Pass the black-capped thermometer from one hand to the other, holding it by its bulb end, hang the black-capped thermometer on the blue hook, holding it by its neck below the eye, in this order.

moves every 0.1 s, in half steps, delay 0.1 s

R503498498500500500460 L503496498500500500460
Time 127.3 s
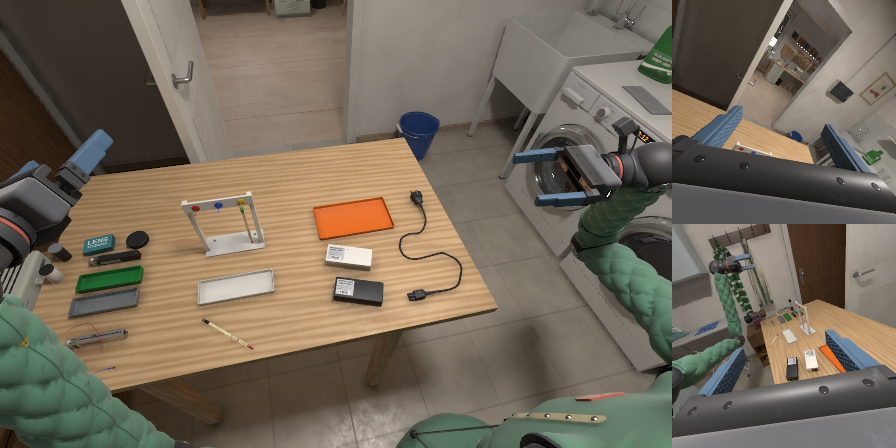C552 R592608363401516503504505600110e704705392 L416573338500510599592462504110e430687253

R492498491498502494460 L504504499499500498460
R474502479494504487460 L507518500497498495460
R452506465490506478460 L508536502494494487500
R433508454487508470460 L509550503491494480460
R421512447487510466460 L512558504489492476466
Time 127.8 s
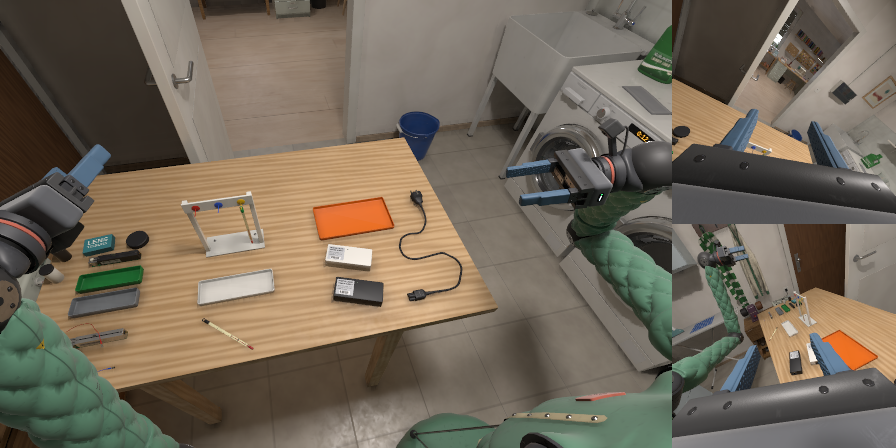C552 R584609358404528505508510599062e698696398 L417579338498514599589456508060e431690252

R414516444485510464500 L513564505486492476500e515536497
R412520444487510466500e374412532 L515562504485492474500e513534498
R413524445487510470500 L516560506485492471500e513530498
R411528447488510472500 L516560506485492474500
R410530449489508473500 L515558504485492474500
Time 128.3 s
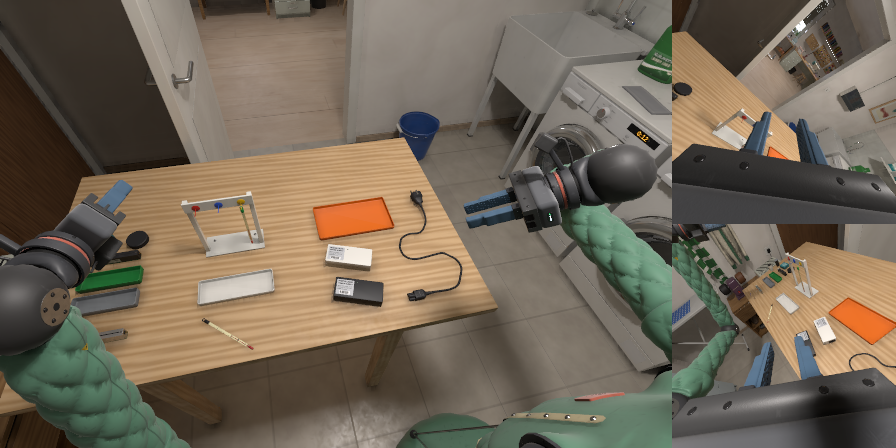C552 R559615344418557508522518596030e669670409 L420596340495527596575437521036e435698250

R411534454492508477500 L515554504486492476500
R409538455493508478500 L515554504486492476500
R410540457494508480500e419456487 L515552504487494477500e514528500
R410542459495506482500e434448489 L515552504487494477500e515528504
R413544464494506484500e430468482 L515548504487494477500
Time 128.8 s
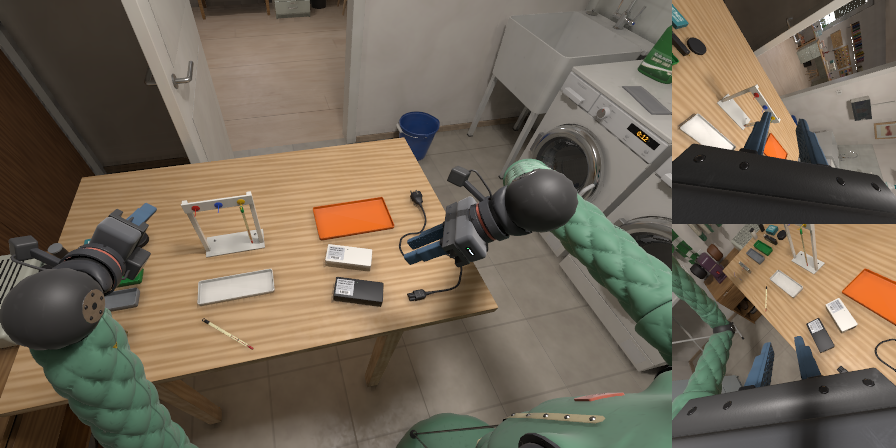C552 R534626333433573509533519592030e641656407 L422612342497540592557426535036e438705248

R412550465495506486500e416494472 L516550506487494477500
R413552467497506488500 L512548507487496477500
R414556469498506489500 L513548505487496477500e509516482
R413560472501506490500 L514546507488496479500e503506457
R414560473502504492500 L515546504488496479500e501506458
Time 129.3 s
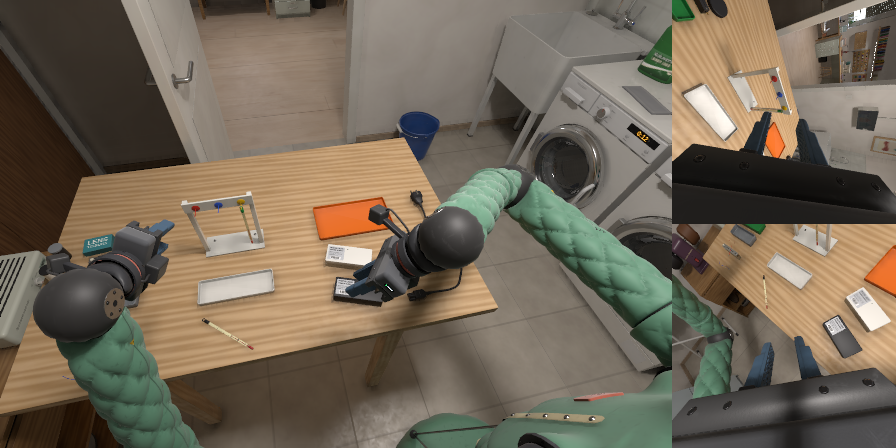C552 R509641324443582510541517590030e620651400 L425627344502551586538420546036e441710247

R416564475501504494500 L515546504488496479500
R416568479502504496500 L516548509488496479500e507512481
R418568483503504498500 L514544510487496480500e499498462
R418570483504504499500 L514544507485496478500e499498462
R421572483507504500500 L516546506487496477500e508510483
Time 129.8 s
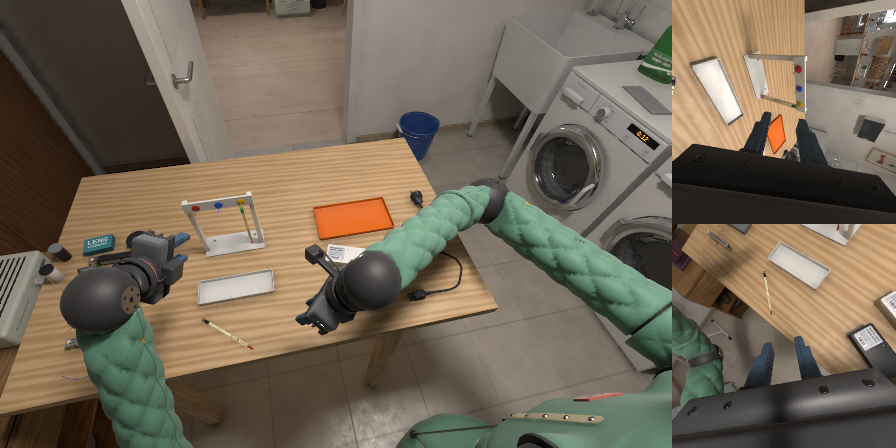C552 R486660319449585514546513588030e603655391 L428640346509560580521421557036e441711237

R425576488508502502500 L517546508488498479500
R427578491509502506500 L517548510487498477500
R428582493510502508500 L518550512486498476500e508514490
R433584494514502510500 L518554512485498474500e500500468
R439586495518502512500 L518560512485498474500e503502472
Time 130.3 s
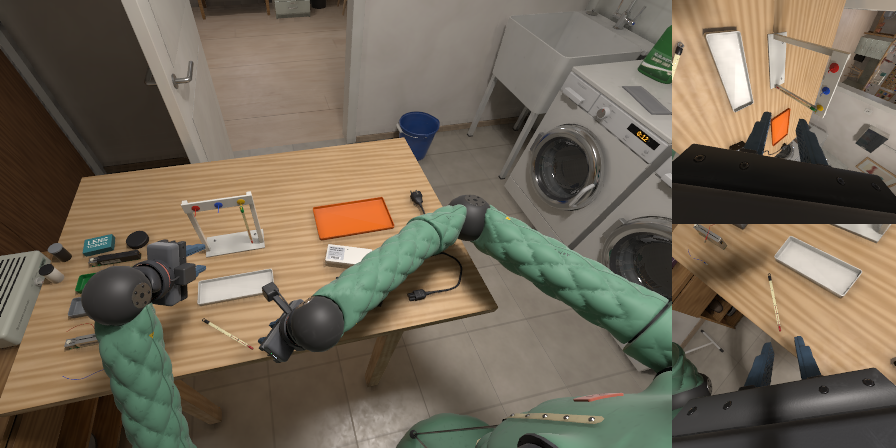C552 R465682316448582523548506588030e590660382 L432654349521566572502426567036e442714234

R453578498516500513500 L519560514486498476500
R471560500512498511500 L519554514488498479500
R489534502507500507500 L514534510494498487500
R498512501 L507510503497500495500
R502500499 L504498499
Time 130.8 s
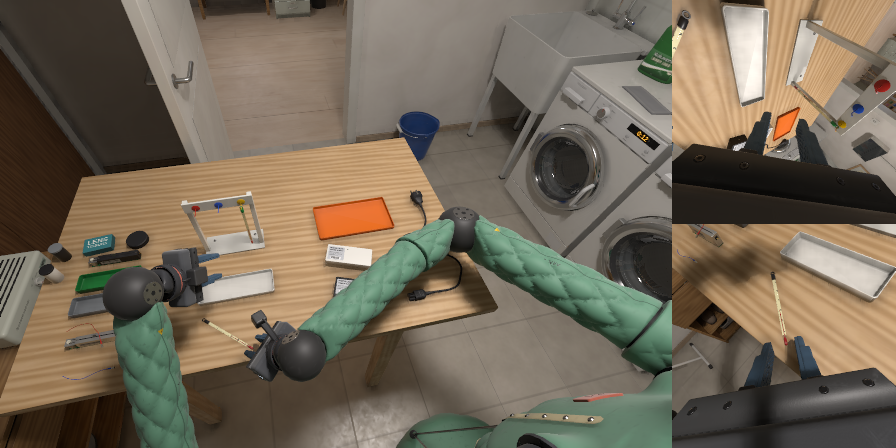C552 R456698316442574532548500588030e586666377 L436668353532568566488434574036e444717230

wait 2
L502496499
hold
R504494499 L503492498
hold
R503494498
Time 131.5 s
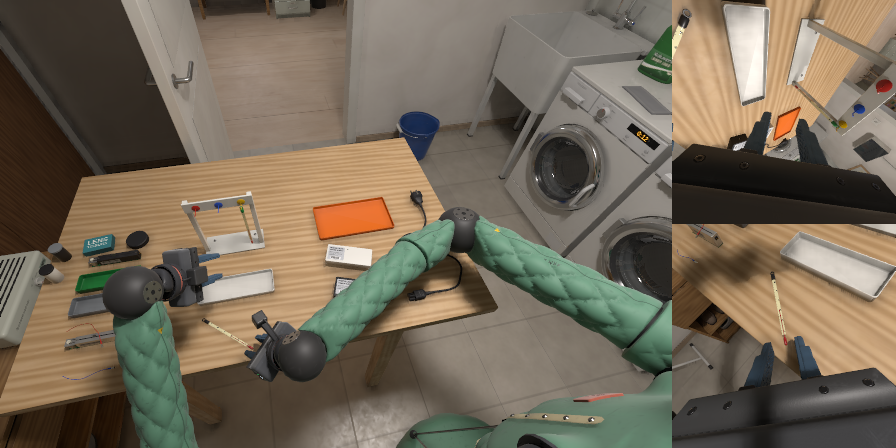C552 R456698316441574532548500588030e586666377 L436667352532568565489434575036e444716230

hold
hold
R487506506500498500493
R472516516
R463522520500498500493
R462524518
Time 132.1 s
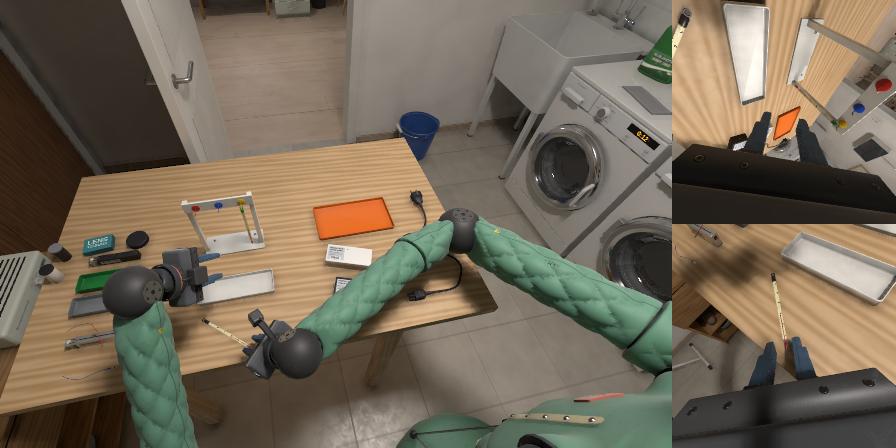C552 R453700318441575532548500588023e585667377 L436667352532568565489434575036e444716230

R475522512
R492516506
R501506502
R503500501
hold
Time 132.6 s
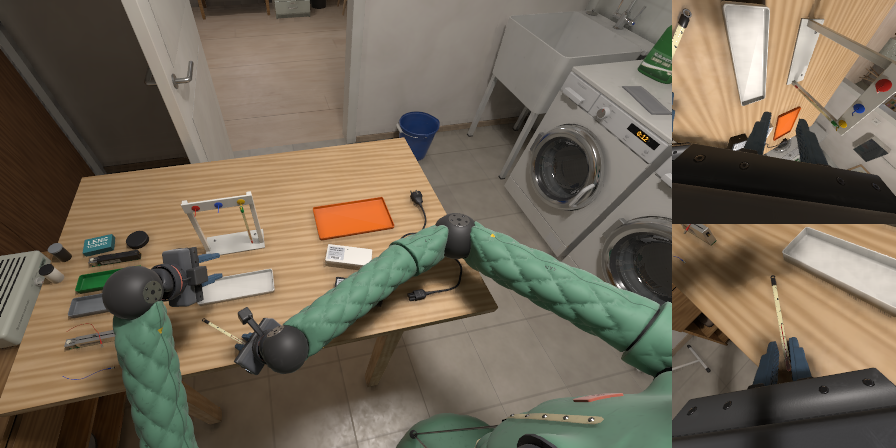C552 R447705321441574531547500588016e584669375 L436667352532568565489434575036e444716230

R502500499500500500493
hold
hold
R502500499500500500496
R502500499500500500497
hold
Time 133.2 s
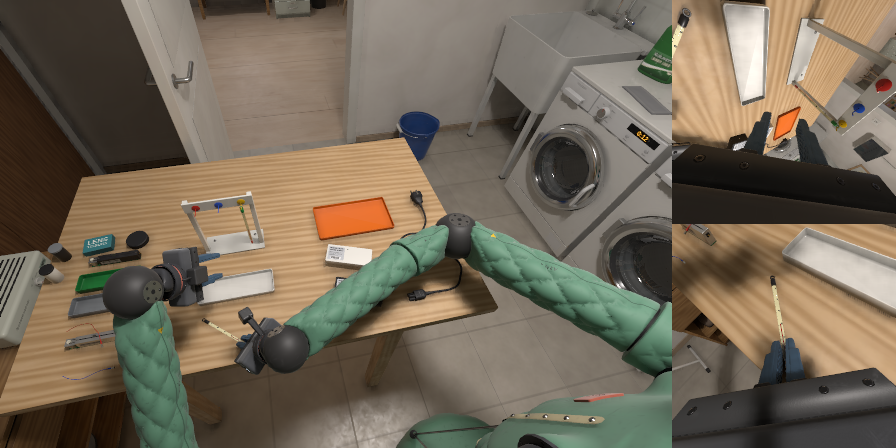C552 R447705321441574531547500588007e584669375 L436667352532568565489434575036e444716230

hold
R502500499500500500497
hold
hold
R502478506500498500500
R503456515503494501500
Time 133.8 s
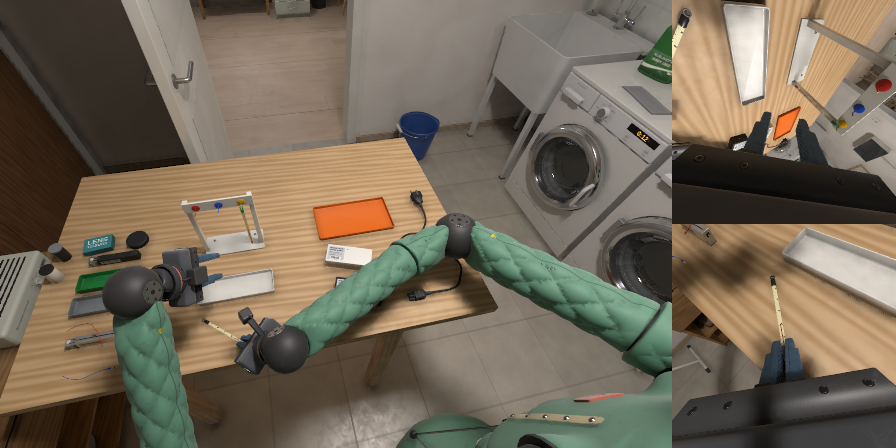C552 R447705321441574532547500588006e584669375 L436667352532568565489434574036e444716230

R505440533511486502500
R509434549521478505500
R509436564525472505500
R510448568524472503500
R509458574524472503500
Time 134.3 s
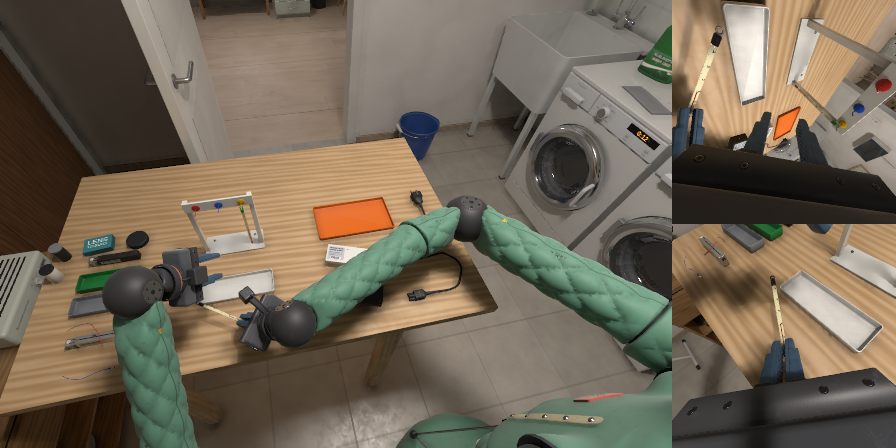C552 R448692331435569531533489594006e590658382 L436667352532568565489434574036e444716230

R509462578525472505500
R510468580525472505500
R513472580524472503500e552466535
R515480576524472503500e553472532 L503496498
R514482570524470503500e547478526
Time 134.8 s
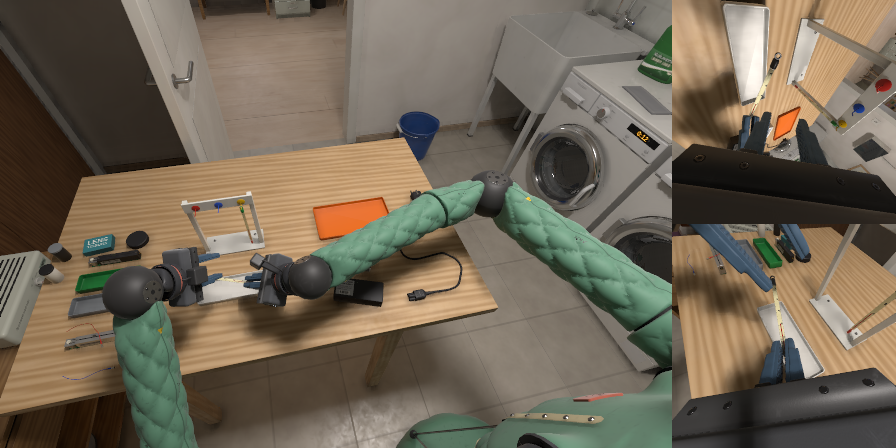C552 R450683352425560528509468594006e605648393 L436667352532568565489434574036e444717230

R512484554524470503500e538476520
R512488540522472504500e533478516
R511486519519478504500e521482510
R509486503513484501500e507482503
R507490496507492500500
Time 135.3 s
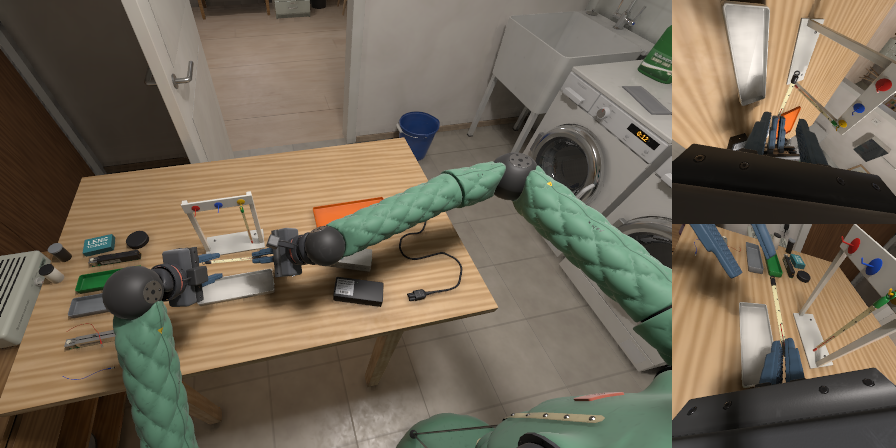C552 R453680366417553520487449585006e617640399 L436667352532568565489434574036e444716230

hold
hold
hold
L496512512501500502493
L491528526
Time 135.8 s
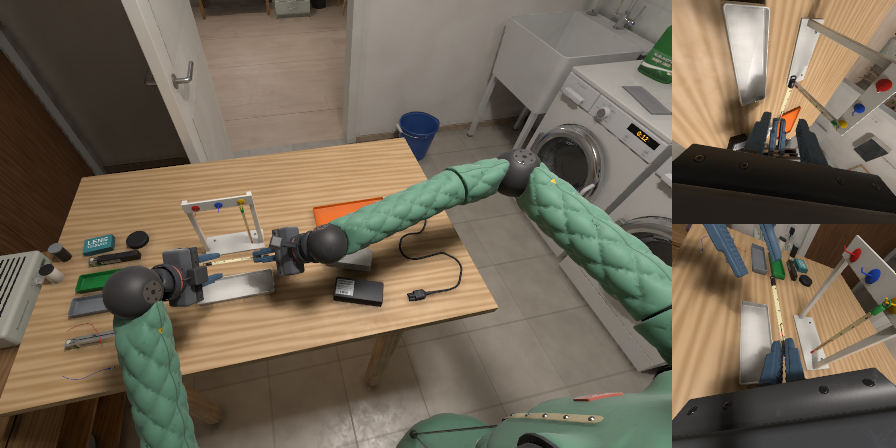C552 R454679366417553518484446583006e618638400 L436667353532568565489434574036e444717230

R502498499 L486540533
L485540534
L489532527e511516519
L494518516
L500506507
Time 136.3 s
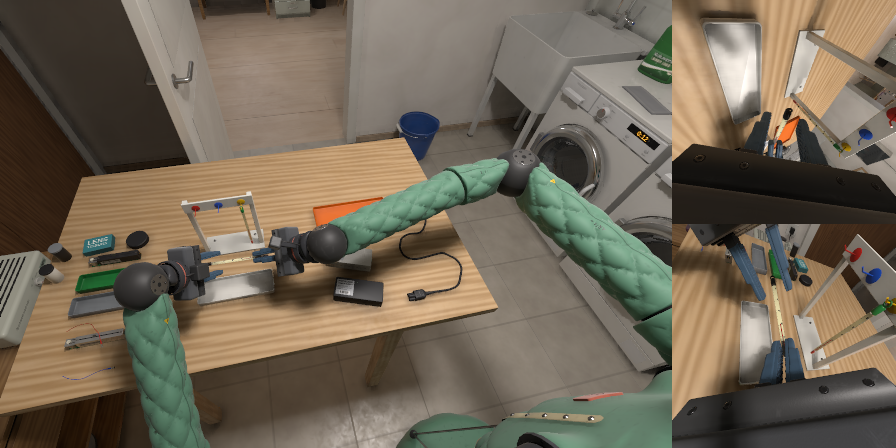C552 R454679366417553518484446583006e618638400 L432678361532568566489434574036e446719233

L501500502500500500493
L502496499
L502496499500500500493
hold
L503496498500498500493
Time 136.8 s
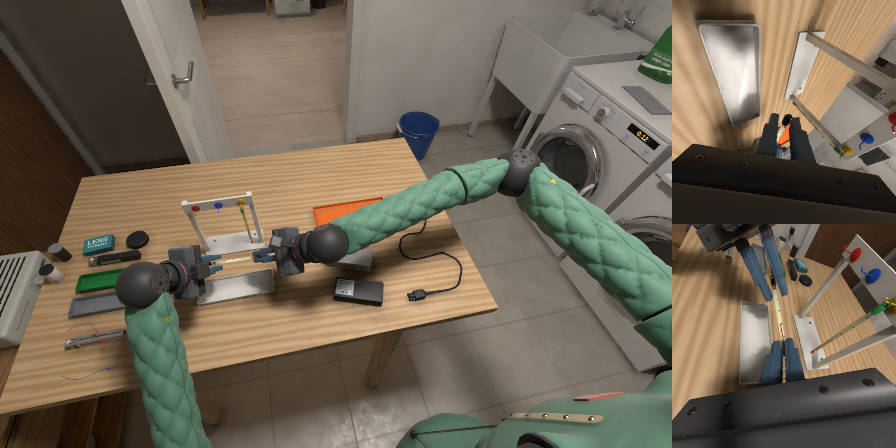C552 R454679366417553518484446583006e618638400 L432678362532568565489434574017e446720234

hold
L503496498500500500497
hold
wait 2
L502496499501500502497
hold
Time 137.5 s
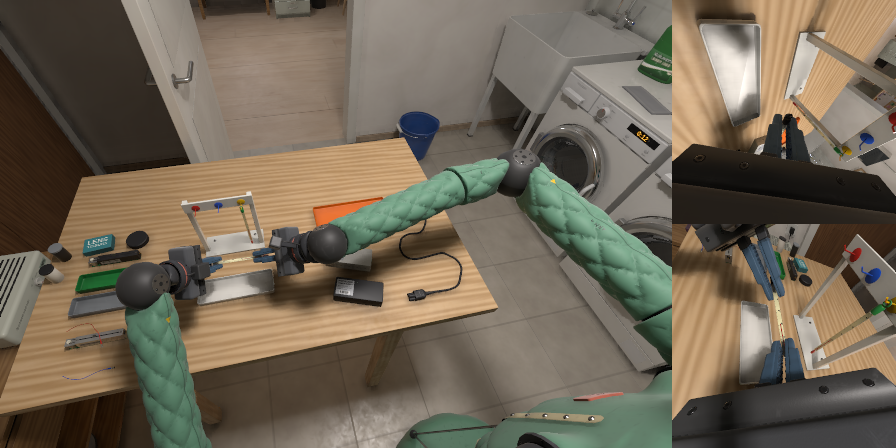C552 R454679366417553518484446583006e618638400 L432678361532568566488434574008e446720234

hold
R503496498500498500518
hold
hold
hold
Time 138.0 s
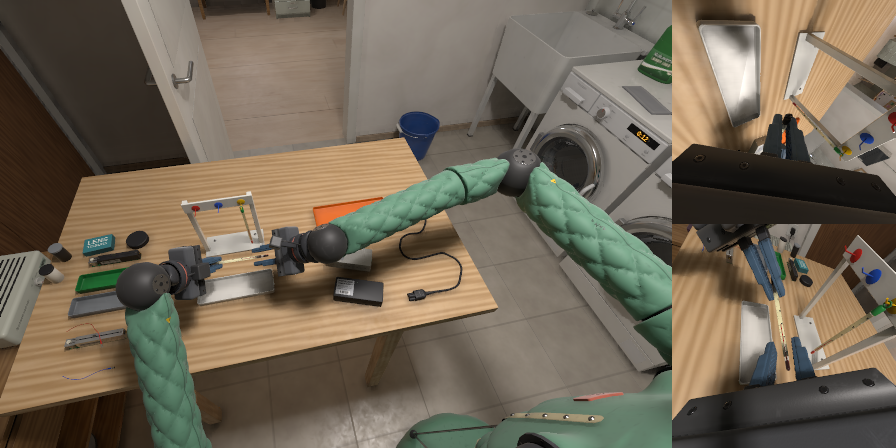C552 R454679366417553518484446583024e618638400 L432678362532568566489434574007e446720234

R512490497500500500526 L502494499501502502500
R533476492 L499492498503506505500
R545470491 L499490498507514510500
R542472491501500502500 L502488499511520517500
R534476489 L503488498513524523500
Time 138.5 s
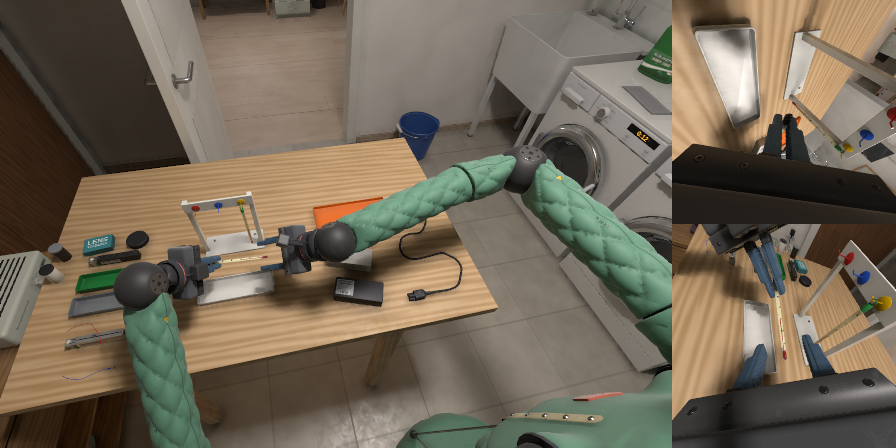C552 R459676365417552518484446583050e622636402 L431678362533568566495432573007e446719234

R529480493e512486504 L503488498514526524500
R526482492e512486504 L504488499514526524500
R525482495 L504486499514526524500
R527482494 L506484501513524527500
R527480494 L507484503513524527500
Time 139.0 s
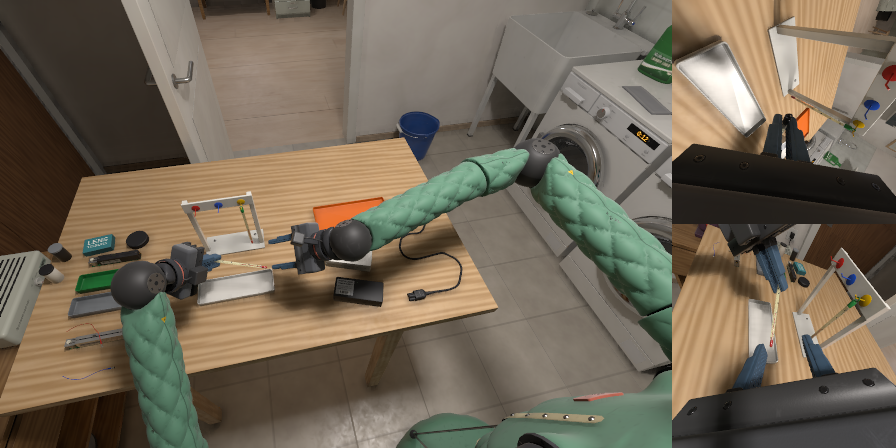C552 R467671363416552518484446583050e628633403 L432675362534566567526425561007e445718233

R523482492 L507484503513524527500
R520484494 L507484503512522528500e498496511
R515488497 L507484503512520528500
L508482504512520528500
L508482504513520530500
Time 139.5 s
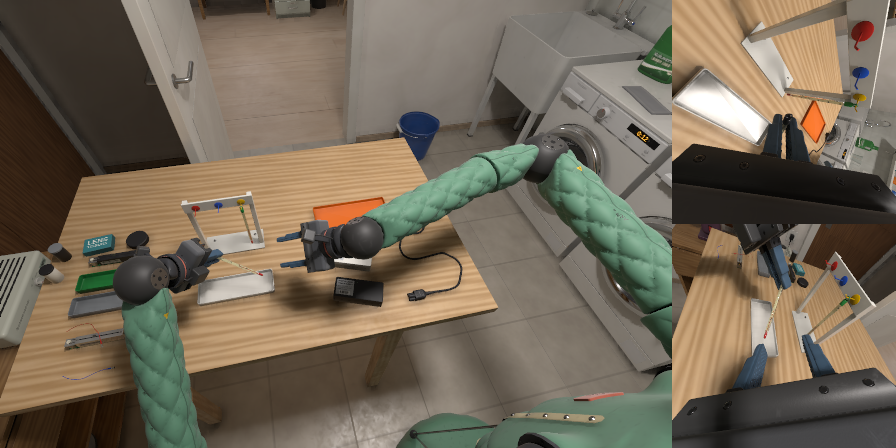C552 R472667361416552518484446583050e632631405 L433672363531567568557430544007e444716234

L509482506511520531500
L507482507512518533500
L506482508512516533500
L507482510512514533500
L508482512511514531500
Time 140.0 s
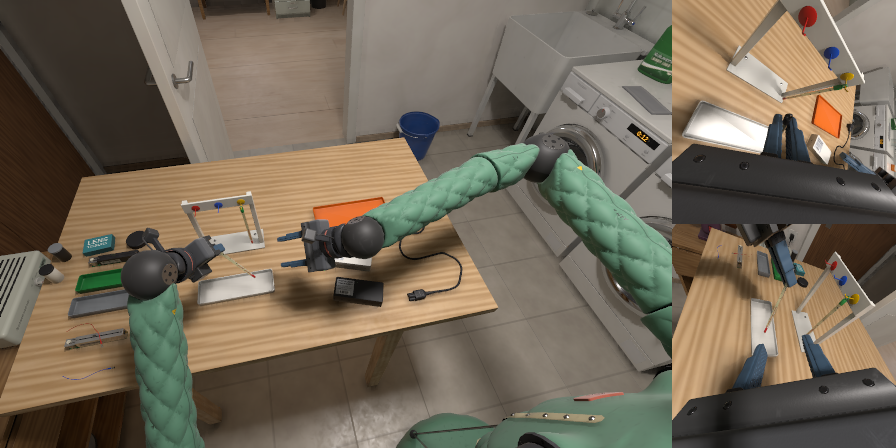C552 R472667362416552518484446583050e632631405 L434668365523567570581447524007e442713233

L506484516511512534500e497496507
L504484517512510535500e497496507
L503484519512510535500e496496505
L503484522512510535500e496496505
L501486523512506533500e500498507
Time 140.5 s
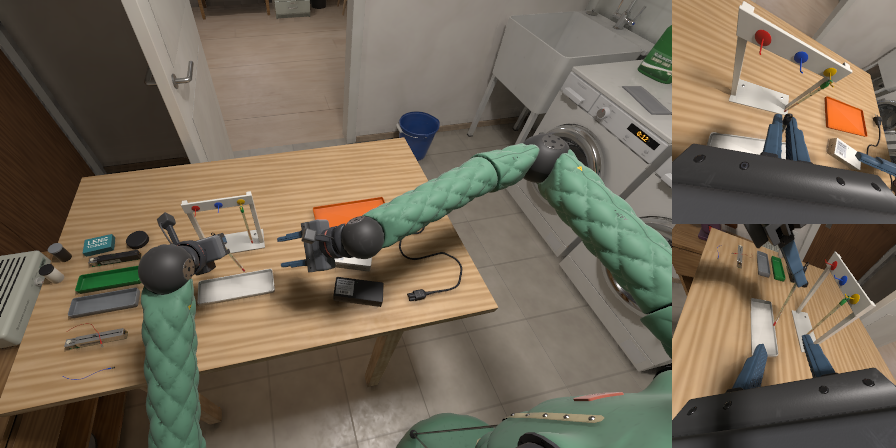C552 R472668362416552518484446583050e632631405 L435665370510565575596473510007e440710233

L501488526511504531500e501500509
L499490527510504525500e500502514
L496492529508502519500e500502522
L498496526505502511500
L499494513
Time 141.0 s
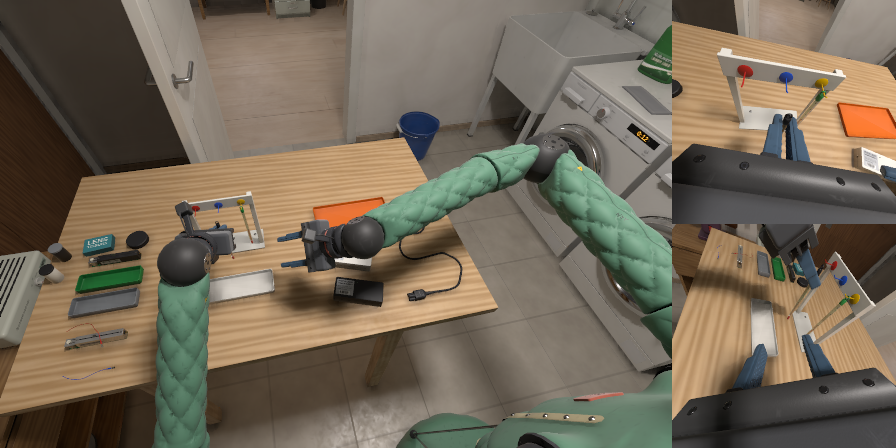C552 R472668362417552518484446583050e632631405 L434663377498559581600497504007e439709235

hold
hold
hold
hold
L502500513
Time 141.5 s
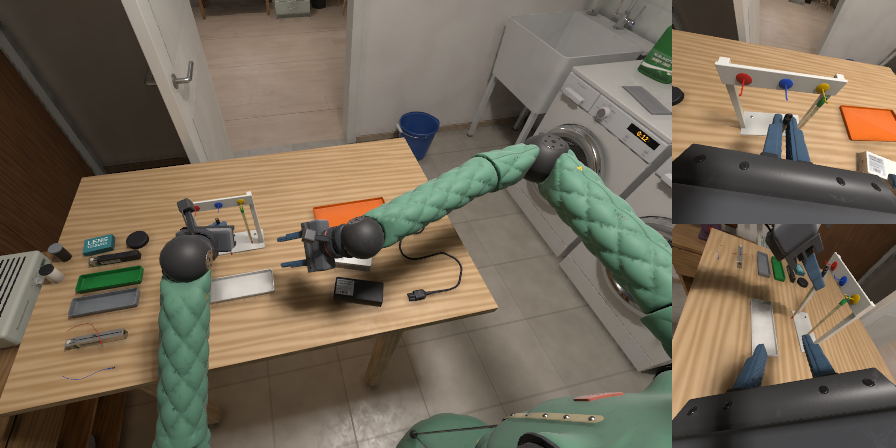C552 R472667361416552518484446583050e632631405 L434663379497558581600499504007e439709236

L499502527
L497502528
L498500518
L501500509
L502498506
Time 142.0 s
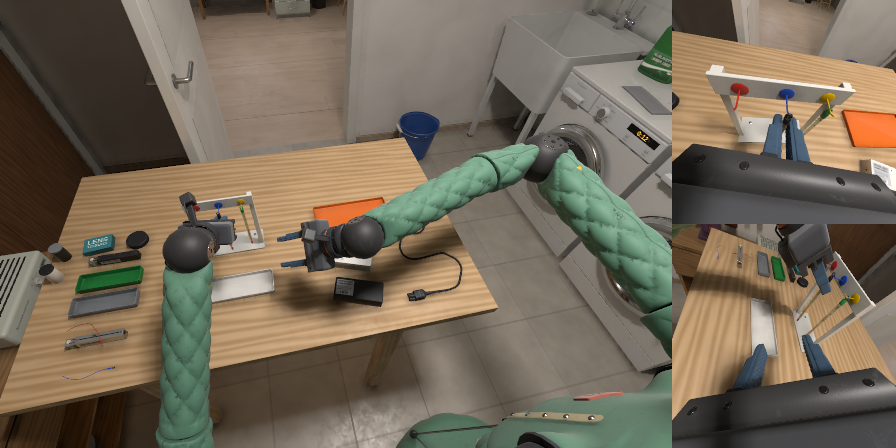C552 R472668362416552518484446583050e632631405 L433664385497558581600499504007e439709240

R503496498 L500500507
L499502510
L499502513
L499500513
hold
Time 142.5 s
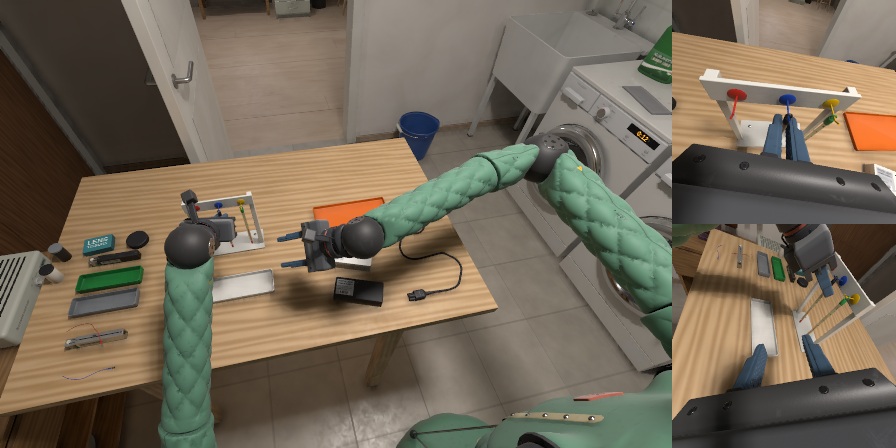C552 R472667361416552518484446583050e632631405 L432666388498558581600499504007e439709243

L503496501
hold
hold
L503496501498500501519
hold
hold
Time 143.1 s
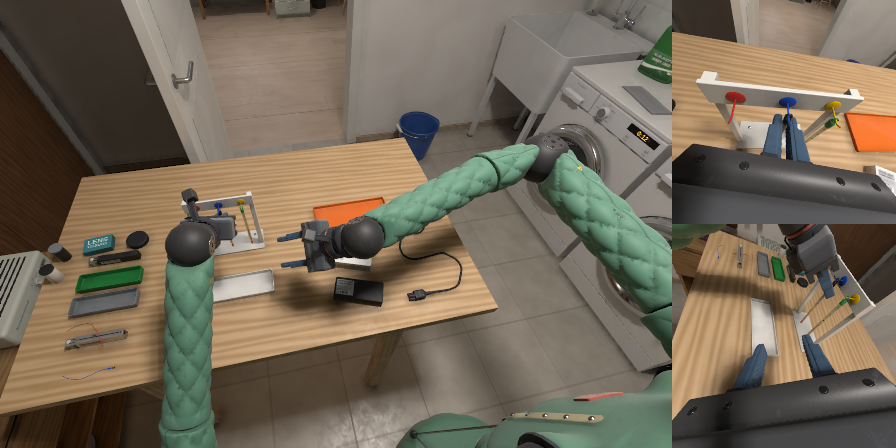C552 R472667361416552518484446583050e632631405 L432666388497559581600499504007e439709244

hold
L503494493
L506492469
L509490441e504508456
L511482413e506508433
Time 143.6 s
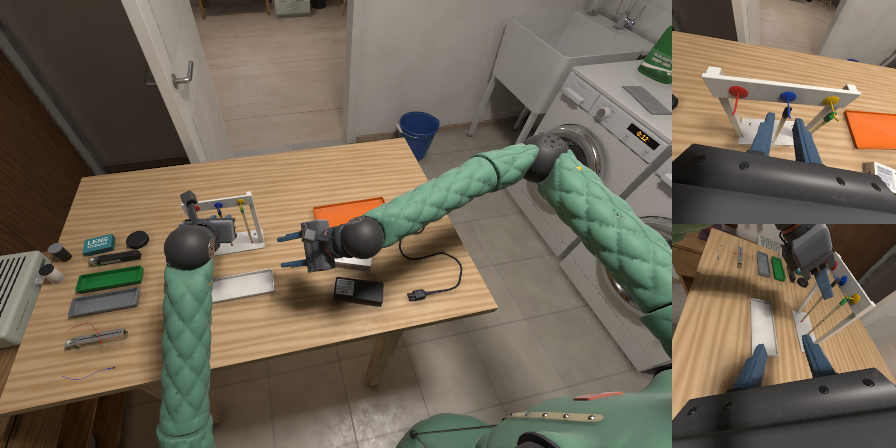C552 R472668361416552518484446583050e632631405 L432665384497559581600500504026e439709241

L513474402500500500524e507506428
L513474412
R502498499 L509484438500500500500
L506490469
R503498501 L503494491
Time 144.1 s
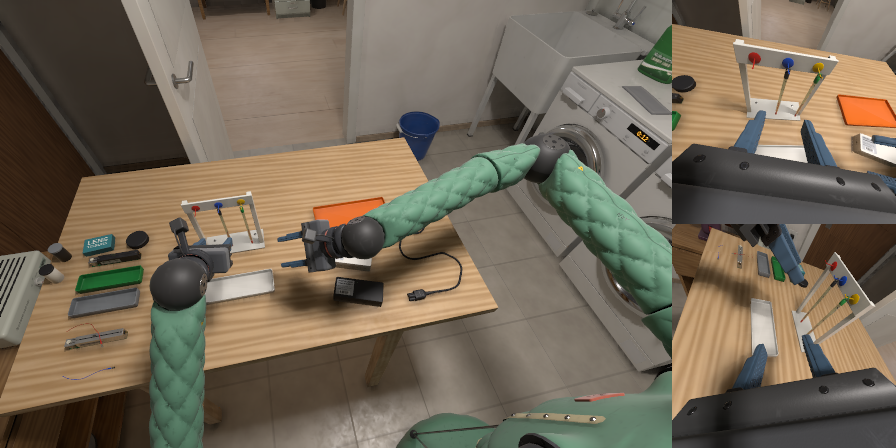C552 R472667361416552518484446583050e632631405 L435661364497558581600500504050e441710225

hold
L503496498
R502496496
L503496498
hold
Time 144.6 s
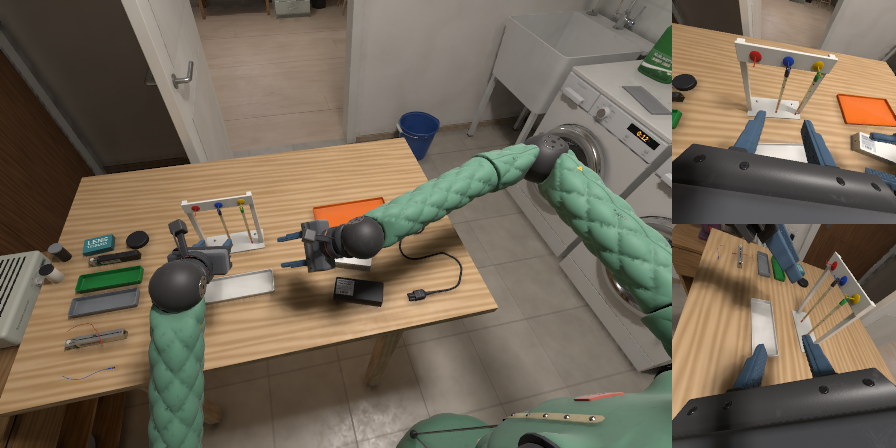C552 R472668361416552518484446583050e632631405 L435661363497558581600499504050e441710224

hold
hold
hold
hold
hold
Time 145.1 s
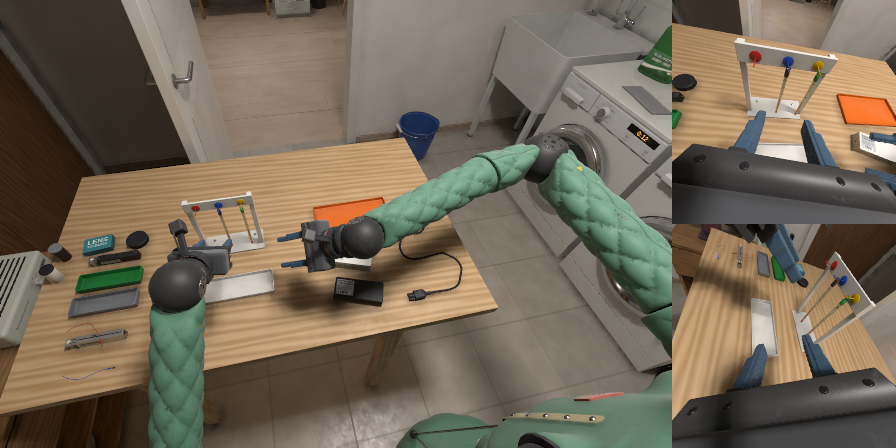C552 R472668361416552518484446583050e632631405 L435661363497558581600499504050e441710224

hold
hold
hold
hold
hold
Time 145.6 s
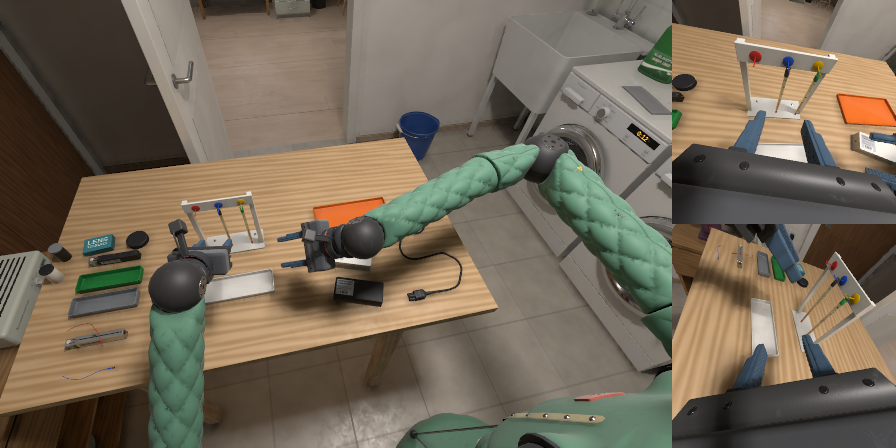C552 R472668361416552518484446583050e632631405 L435661363497558581600499504050e441710224

done
